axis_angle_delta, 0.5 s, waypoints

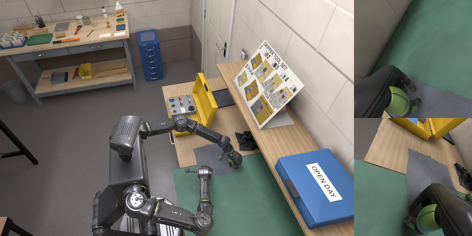R 434 21 17, -4 -9 -100, 41 91 -10, 4, tips 15 33 125, 16 60 125, 6 44 74, -10 41 66, -21 39 60. L 651 57 18, -6 6 -100, -76 64 8, 7, tips 15 -32 124, 15 -63 125, 6 -44 75, -10 -40 66, -21 -39 59. Base. Camera 207 -699 1397, 8 68 -73, 98 -18 -6

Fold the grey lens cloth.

right position: 1.5 -0.2 2.7; rotation: 0.17 0.12 -0.98 9.3; gripper: 1.1; thumb: 0.0 -0.5 0.0; index: 0.0 0.6 0.1; middle: 0.0 0.0 0.0; ring: 0.0 0.0 0.0; little: 0.0 0.0 0.0
left position: -1.4 3.0 2.8; rotation: -0.28 0.08 0.96 7.9; gripper: 1.3; thumb: 0.0 0.5 0.0; index: 0.0 -0.4 0.0; middle: 0.0 0.0 0.0; ring: 0.1 0.0 0.0; little: -0.1 0.0 -0.1
base: 0.0 0.0 0.0
